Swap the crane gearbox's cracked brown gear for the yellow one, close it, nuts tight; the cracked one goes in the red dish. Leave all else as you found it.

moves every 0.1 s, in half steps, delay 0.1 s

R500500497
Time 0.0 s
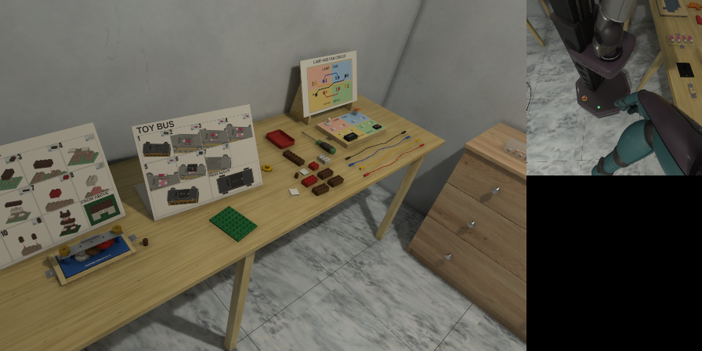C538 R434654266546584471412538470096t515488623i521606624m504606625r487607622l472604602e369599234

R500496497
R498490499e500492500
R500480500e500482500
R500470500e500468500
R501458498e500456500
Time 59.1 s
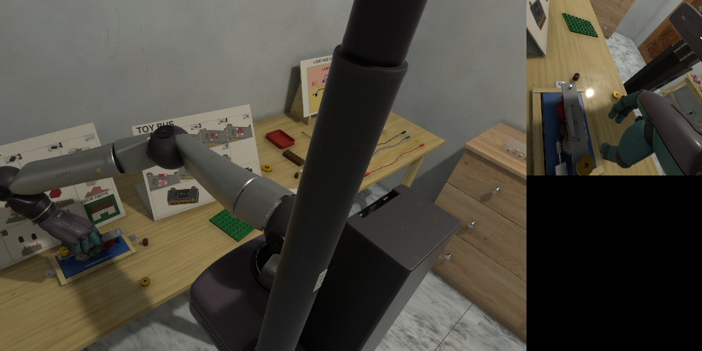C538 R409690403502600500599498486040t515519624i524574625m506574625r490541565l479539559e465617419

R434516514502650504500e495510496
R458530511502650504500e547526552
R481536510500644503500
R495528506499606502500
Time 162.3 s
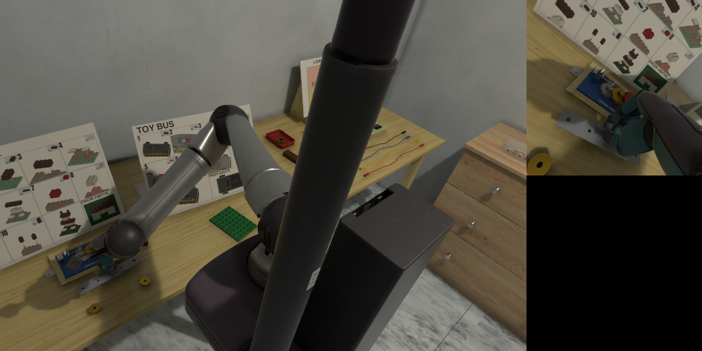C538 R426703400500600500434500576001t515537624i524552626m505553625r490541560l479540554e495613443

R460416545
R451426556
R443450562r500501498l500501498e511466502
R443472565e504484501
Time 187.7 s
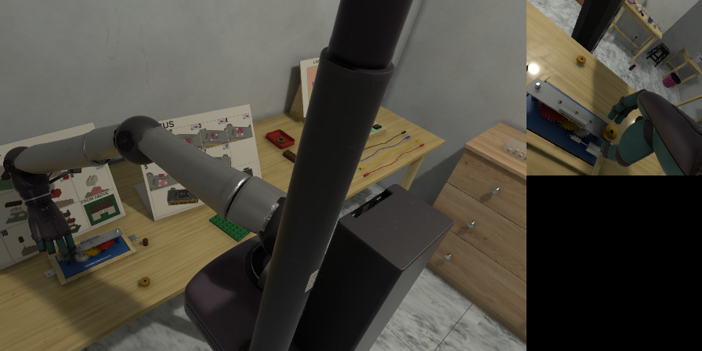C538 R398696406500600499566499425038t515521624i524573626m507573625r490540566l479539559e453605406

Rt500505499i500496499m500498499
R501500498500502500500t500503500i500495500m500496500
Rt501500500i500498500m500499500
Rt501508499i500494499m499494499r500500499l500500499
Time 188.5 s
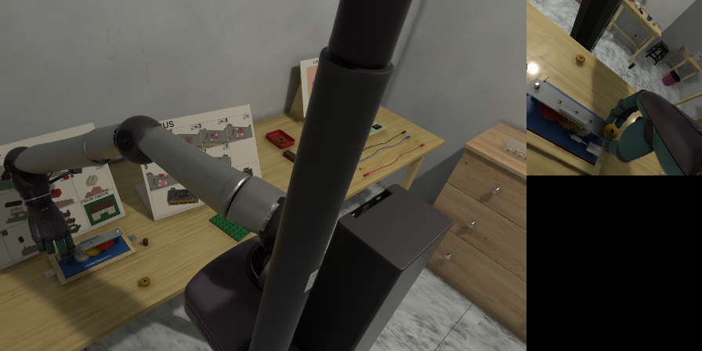C538 R398696406500600499565499424020t515528624i524563625m506564624r490540565l479539558e453605406

R503496500500532500500t502518494i499491497m500493497l501500497
R504496498500560500500r500500497l500500498
R506496500500598500500t502517495i499491498m500492498r500500497l500500498e548442558
R506496500500630500500t502514496i499493498m499493498l500501498
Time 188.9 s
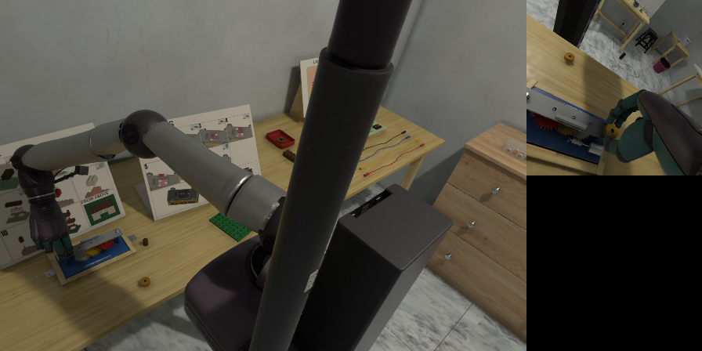C538 R398696406500600499548499412017t515530623i524562625m507564624r490541562l479539556e455603409

R506496502500650500500t502511498i499495499m499495499r500500497l501501498
R506496502498660499500t502513496i498494498m499494498l500501498
R506498502498662499500t503516496i498493498m500493498r499501497l500501498
R506498502498664499500t503517494i498492497m500492496e573408526
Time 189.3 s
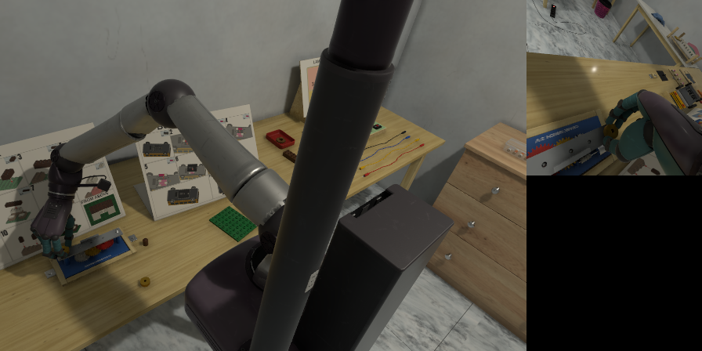C538 R398696406500600499474500403018t515530624i524562625m506563625r490541559l479541553e466590419

R507498504500662500500m500492497l500501498
R507498504500664500500r500501499
R507498504501662498500
R509498502501662498500e517488507
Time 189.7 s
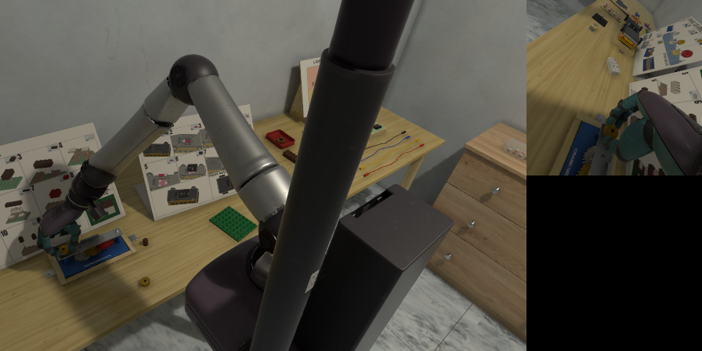C538 R398696406500600498410499457017t515530623i523561625m506563625r490542557l478542551e476577422

R508498499501662498500e491508498
R510498498500662497500
R508498497500662497500e439526460
R507498495501662496500e421532441
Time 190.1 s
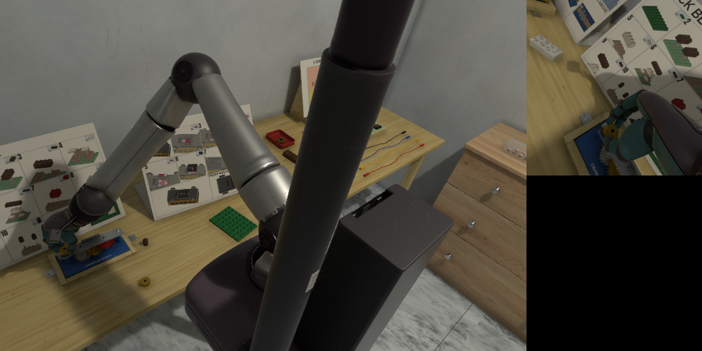C538 R398696406499600498409500541017t515531623i523562625m506563625r490542556l478542551e477576422

R507498495503662497500e415546436
R507498495501660496500
R504498495501660496500
R504498495500660494500
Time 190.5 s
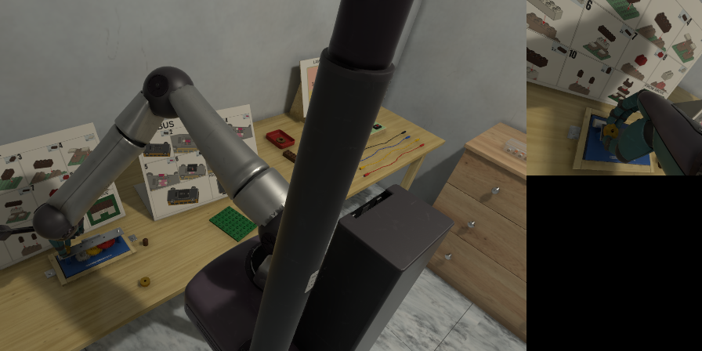C538 R398696406498600498472501596017t516530623i523562625m506563624r490542556l478542551e466582414

R504500495500662494500
R504498495500662494500
R503498497498660496500
R503498497498660496500
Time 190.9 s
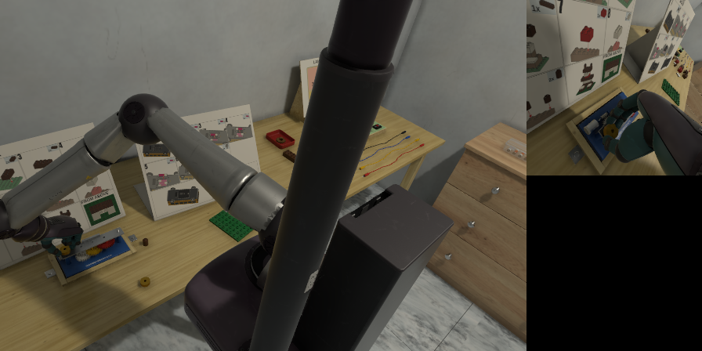C538 R398696406499600499555501584017t516530623i523562625m506563625r490542556l478542551e456593406

R504498498498660499500
R503498500498660499500t501516495r500501499
R503498500498660499500
R503498500498660499500
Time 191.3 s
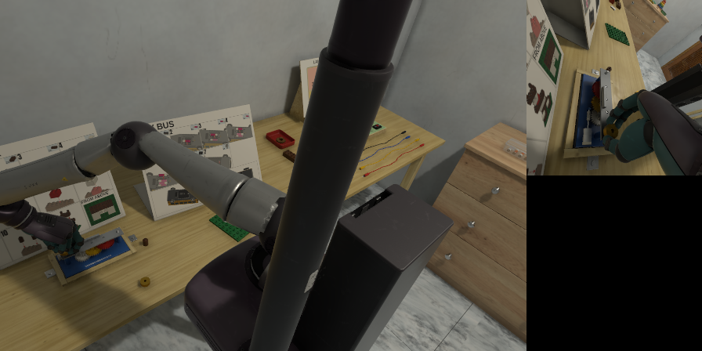C538 R398696406499600499599501514017t516530623i523562625m506563625r490543556l478542551e451608404

R503496500497660497500
R503496500497660497500
R503498500497662497500t501510498i500495499m500494498
R503498500497636497500e585502606
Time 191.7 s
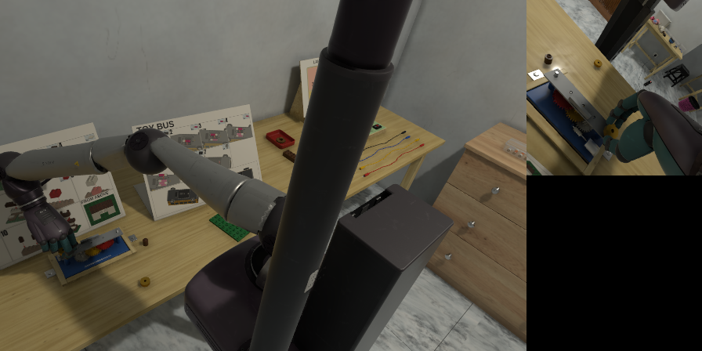C538 R398696406499600499576500435017t515530623i523562625m506563625r490543556l478542551e456615411

R503496500498592499500t501512497i499494499
Rt501514496i499494498m499493497
R501496498500518500500t502516495i499493498m499492497
Rm500492496
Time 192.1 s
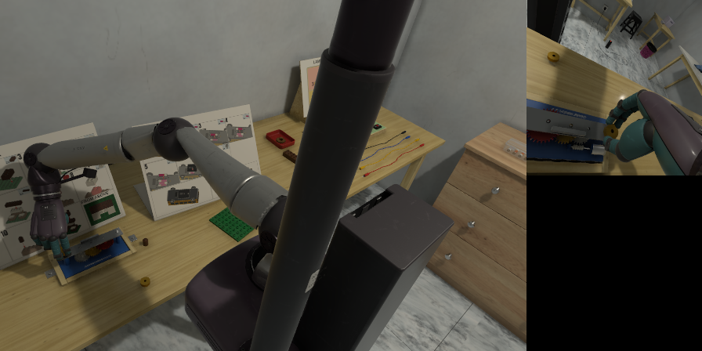C538 R398696406500600499535499406017t515530624i524561625m506563625r490543556l478542551e466615424

Rt502515496m500491497
Rt502517495i498492497
Rt501509498i499496499m499495498
R503496500500496500500t499500500i500501500m499500500
R503494500500480500500t500498500i500502500m500502500
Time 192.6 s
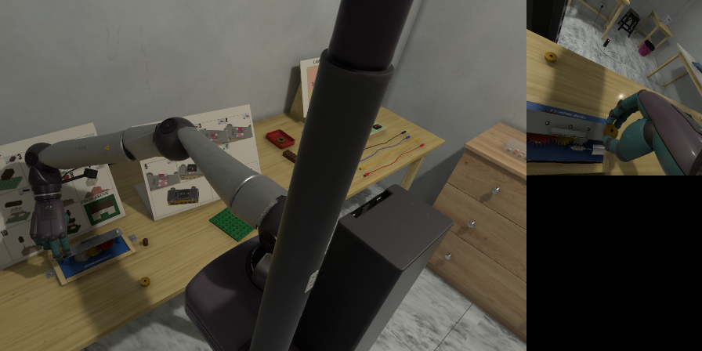C538 R398696406500600499534499406017t515530624i524561625m506563625r490543556l478542551e467615425

R503494500500454500500t500496500i500504500m500504500
R503494500500420503500t500492500i500510500m501509500r500499502l500499501
R503498500500386503500t500492500i500510500m500507500r500497503l501498505
R503498500500362503500t500496500i500506500r500499505l500499504
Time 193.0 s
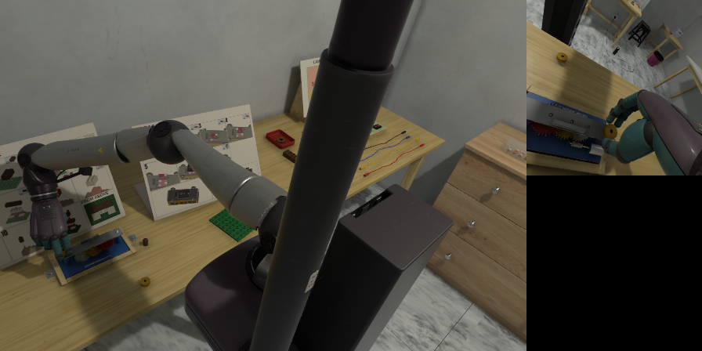C538 R398696406500600499551499414027t515525624i524566625m506568625r490543556l478542551e463616420

R503498500502348501500m500501500r500499503l501498504
R506498500503342500500r500501504l500499504
R504496501503340500500r500501504l501499504
R506496500503340500500r500501503l500500503
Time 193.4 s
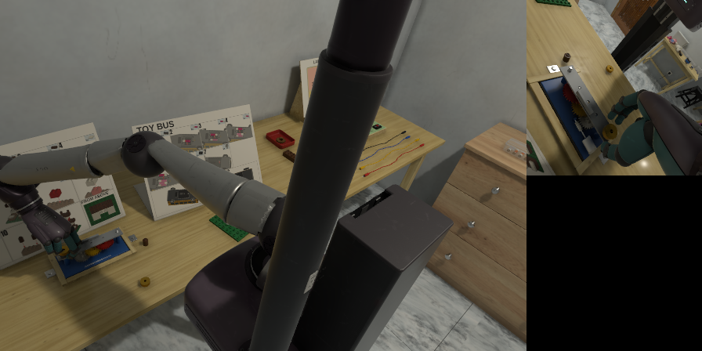C538 R398696406498600498596501471037t515521624i524573625m506572625r490541561l479539556e454615408

R503496500503340500500r500500502
R504498498503340500500
R504498498503340500500r500499501
R505498497502340501500
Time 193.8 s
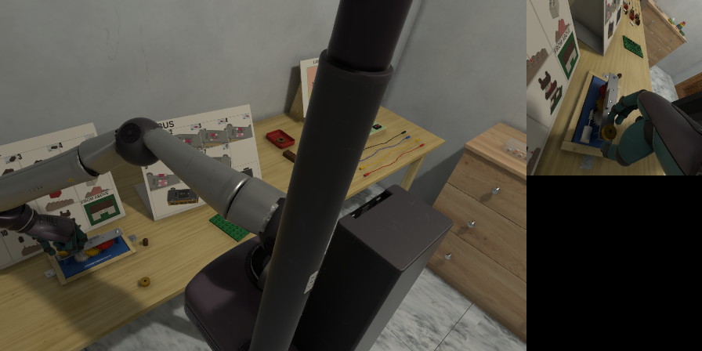C538 R398696406499600499585501553037t515521624i524573625m506572625r490542565l478539559e453605406

R505498497502340501500r500499501
R505498497502342501500
R507498495502342501500
R507498495500342500500
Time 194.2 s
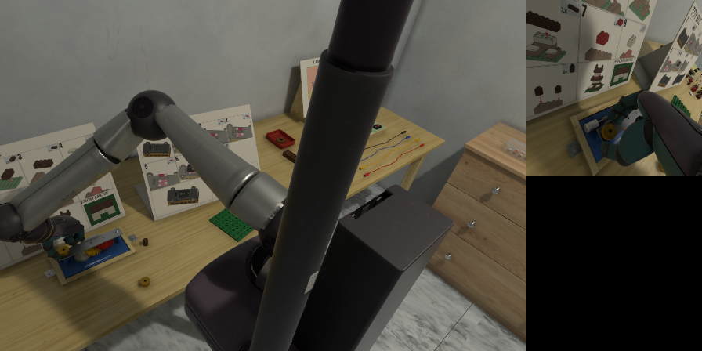C538 R398696406500600499516501599037t515521624i524573625m506572625r490540566l478539559e459591411

R507498498499342502500
R508496499499340502500
R507496501500340503500
R507496501500340503500
